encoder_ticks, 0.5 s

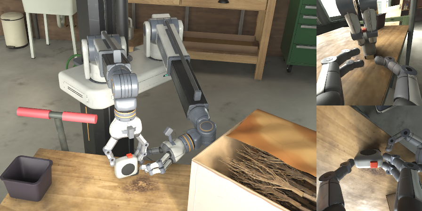R joints 31 101 144 0 -101 -103, 525 -456 964, 0 0 -100, 31 95 0, 64, tips 0 -43 145, 12 39 147, -12 38 147. L joints -32 79 253 81 -73 -21, 541 -412 919, -28 -94 -20, -92 32 -21, 26, tips 0 19 129, 12 -29 143, -12 -18 131. Torso joints 589. Camera 1199 -1005 1665, -61 61 -51, 70 71 2
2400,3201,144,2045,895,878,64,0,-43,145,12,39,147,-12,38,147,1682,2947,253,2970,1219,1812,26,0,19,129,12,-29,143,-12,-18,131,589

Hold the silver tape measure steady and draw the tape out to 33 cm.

2400,3201,144,2044,895,878,50,0,-24,143,12,23,145,-12,23,145,1665,2945,257,2973,1236,1813,29,0,19,129,12,-34,147,-12,-18,131,589
